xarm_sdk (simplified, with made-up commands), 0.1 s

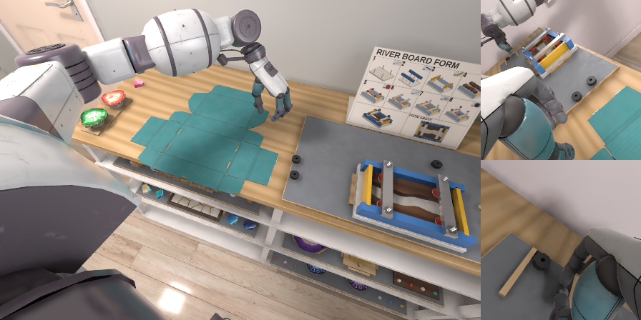R 857 -456 33, 1 0 -100, 26 -97 0, 6, tips 24 39 134, 27 74 136, 9 56 81. L 641 280 145, 0 0 -100, 0 100 0, 34, tips 21 -31 154, 30 -85 155, 5 -85 155. Base. Camera 108 40 675, 49 32 -81, 55 -84 0
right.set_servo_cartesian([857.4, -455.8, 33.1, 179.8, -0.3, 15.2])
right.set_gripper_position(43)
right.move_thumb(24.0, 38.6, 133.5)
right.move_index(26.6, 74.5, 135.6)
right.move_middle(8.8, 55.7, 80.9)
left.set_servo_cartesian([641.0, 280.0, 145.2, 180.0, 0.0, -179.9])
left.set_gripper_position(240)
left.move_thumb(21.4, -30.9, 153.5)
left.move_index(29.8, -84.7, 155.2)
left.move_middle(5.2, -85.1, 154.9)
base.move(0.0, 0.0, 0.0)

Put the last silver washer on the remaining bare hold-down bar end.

right.set_servo_cartesian([845.3, -437.3, 60.1, 179.8, -0.3, 18.2])
right.set_gripper_position(11)
right.move_thumb(24.3, 42.5, 132.1)
right.move_index(26.6, 72.4, 134.5)
right.move_middle(8.8, 54.7, 83.9)
left.set_servo_cartesian([640.8, 280.0, 144.8, 180.0, 0.0, -179.9])
left.set_gripper_position(243)
left.move_thumb(20.7, -30.3, 153.6)
left.move_index(29.6, -85.3, 155.2)
left.move_middle(5.3, -85.2, 154.9)
base.move(0.1, -0.2, 0.0)
